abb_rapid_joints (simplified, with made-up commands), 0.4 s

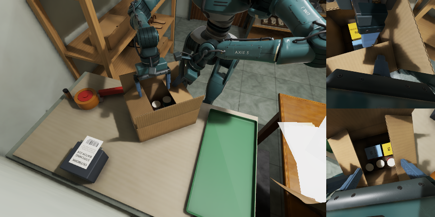R joints 68 0 -65 66 60 -92 -7, 530 63 189, 8 16 -98, 90 -43 1, 110. L joints 86 49 -108 122 59 -46 32, 427 89 164, 33 -42 -85, -80 -61 -1, 0. Torso joints 472. Base. Camera 833 405 682, -42 -41 -81, -69 73 -1
T_ROB_R: MoveAbsJ [68.4,0.0,-65.1,65.9,60.3,-91.9,-6.5], v10, fine, tool0;
T_ROB_R: g_MoveTo 110.0;
T_ROB_L: MoveAbsJ [86.2,48.7,-107.6,121.9,59.2,-45.6,31.7], v10, fine, tool0;
T_ROB_L: g_MoveTo 0.0;
Set_torso [471.7];
Set_base [0.0,0.0,0.0];

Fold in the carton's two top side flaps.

T_ROB_R: MoveAbsJ [65.7,-1.6,-67.4,64.5,58.4,-90.5,-5.6], v100, fine, tool0;
T_ROB_R: g_MoveTo 109.7;
T_ROB_L: MoveAbsJ [85.3,48.8,-107.9,121.4,59.2,-44.9,31.2], v20, fine, tool0;
Set_base [-0.2,0.0,0.0];
